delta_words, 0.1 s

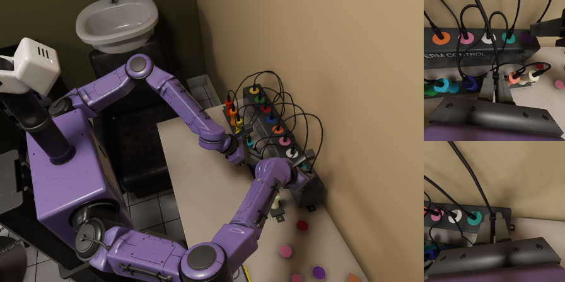R 217 859 543, 60 71 37, 53 0 -85, 11. L 72 882 630, 70 71 2, 3 0 -100, 11. Base. Camera 1006, -8 77 64, 99 10 0

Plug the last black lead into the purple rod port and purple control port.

R right 1 down 4 tipaway 1 tipleft 1 close 11 L left 1 down 3 away 1 close 11 B500500500
